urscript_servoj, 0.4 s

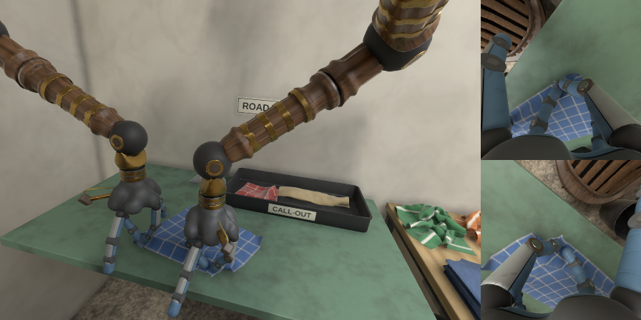R joints 17 80 -137 118 54 -56 35, 393 -29 18, 0 0 -100, 14 99 0, 7, tips 0 -10 179, 146 0 157, 0 18 178, -146 0 157. L joints 49 77 -136 124 49 -63 2, 413 186 33, 0 0 -100, 0 100 0, 0, tips 0 9 179, 116 0 177, 0 -11 179, -116 0 177. Torso joints 478. Base. Camera -42 -196 485, 90 22 -36, 26 -96 6
servoj([0.3009, 1.4002, -2.3856, 2.0635, 0.9342, -0.9854, 0.6027]) # right
rq_move(245) # right
set_thumb([0.000, -0.010, 0.179]) # right
set_index([0.146, 0.000, 0.157]) # right
set_middle([0.000, 0.018, 0.178]) # right
set_ring([-0.146, 0.000, 0.157]) # right
servoj([0.8467, 1.3443, -2.3686, 2.1714, 0.8620, -1.1047, 0.0300]) # left
rq_move(255) # left
set_thumb([0.000, 0.009, 0.179]) # left
set_index([0.116, 0.000, 0.177]) # left
set_middle([0.000, -0.011, 0.179]) # left
set_ring([-0.116, 0.000, 0.177]) # left
set_torso([0.478])
set_base([0.000, 0.000, 0.0000])

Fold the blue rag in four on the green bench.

servoj([0.2989, 1.3974, -2.3879, 2.0579, 0.9341, -0.9849, 0.6011]) # right
rq_move(255) # right
set_thumb([0.000, -0.002, 0.179]) # right
set_index([0.146, 0.000, 0.158]) # right
set_middle([0.001, 0.016, 0.178]) # right
set_ring([-0.145, 0.000, 0.158]) # right
servoj([0.8465, 1.3449, -2.3683, 2.1712, 0.8628, -1.1053, 0.0297]) # left
set_thumb([0.000, -0.003, 0.172]) # left
set_middle([0.000, 0.006, 0.169]) # left
set_ring([-0.115, 0.000, 0.177]) # left
set_base([0.000, 0.000, 0.0006])
